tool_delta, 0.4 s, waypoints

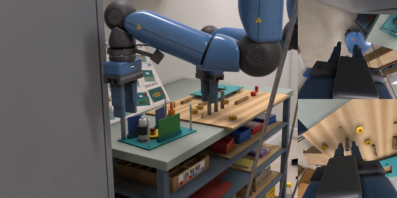R 204 383 1500, -1 100 0, -59 0 81, 28. L -67 277 1004, 0 100 0, 52 0 86, 39. Base. Camera 451, -1 24 97, 100 4 0

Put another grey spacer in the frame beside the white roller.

R500500500500500500481 L500500500 B500500500
